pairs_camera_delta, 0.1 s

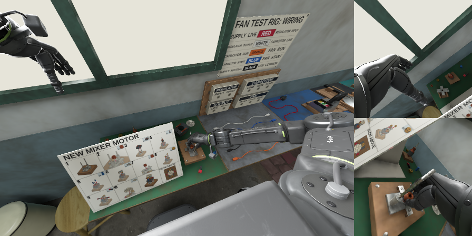R 86 154 656, -16 60 79, -85 -49 20, 12, tips 13 26 104, 20 52 105, 5 49 105, -9 36 47, -18 35 43. L -306 -104 322, 0 67 75, 31 71 -63, 81, tips 13 10 103, 18 -89 104, 3 -90 105, -11 -90 102, -24 -88 86. Base. Camera 1459, 0 -66 -75

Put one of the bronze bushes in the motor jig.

R: position x=+0 y=+4 z=+5 rotation rx=+0.1 ry=+0.1 rz=-0.1 grip=-12 thumb thumb_x=+1 thumb_y=+12 thumb_z=-3 index index_x=-2 index_y=-6 index_z=-2 middle middle_x=+0 middle_y=-4 middle_z=-2 ring ring_x=+0 ring_y=+0 ring_z=+0 little little_x=+0 little_y=+0 little_z=+0 | L: position x=+0 y=+0 z=+0 | base forward=+0 left=+0 turn_left=+0.0
